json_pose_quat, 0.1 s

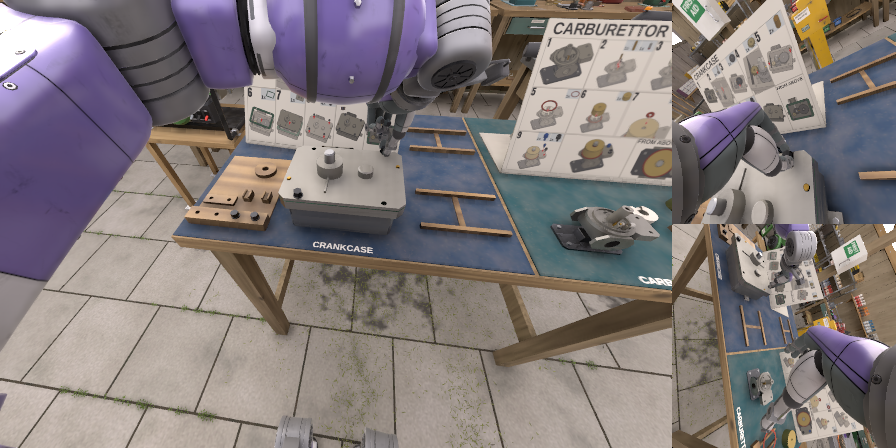R 348 -386 242, 27 -32 -91, 76 65 0, 96, tips 15 -12 123, 21 106 124, 4 106 125, -13 107 122. L 598 -34 105, 5 3 -100, -91 -40 -6, 1, tips 15 -35 124, 16 -57 126, 6 -44 68, -10 -41 60. Base. Camera 186 10 354, 63 8 -77, 13 -99 0
{"right": {"position": [0.348, -0.386, 0.242], "rotation": [0.197, 0.411, 0.886, -0.090], "gripper": 0.096, "thumb": [0.015, -0.012, 0.123], "index": [0.021, 0.106, 0.124], "middle": [0.004, 0.106, 0.125], "ring": [-0.013, 0.107, 0.122]}, "left": {"position": [0.598, -0.034, 0.105], "rotation": [0.026, -0.837, 0.546, -0.012], "gripper": 0.001, "thumb": [0.015, -0.035, 0.124], "index": [0.016, -0.057, 0.126], "middle": [0.006, -0.044, 0.068], "ring": [-0.010, -0.041, 0.060]}, "base": [0.000, 0.000, 0.000]}

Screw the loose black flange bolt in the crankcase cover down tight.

{"right": {"rotation": [0.197, 0.411, 0.885, -0.091]}, "left": {"position": [0.598, -0.035, 0.105], "rotation": [0.017, -0.673, 0.739, -0.016], "gripper": 0.000, "thumb": [0.018, -0.051, 0.119], "index": [0.019, -0.040, 0.119], "middle": [0.006, -0.044, 0.066], "ring": [-0.010, -0.041, 0.058]}}
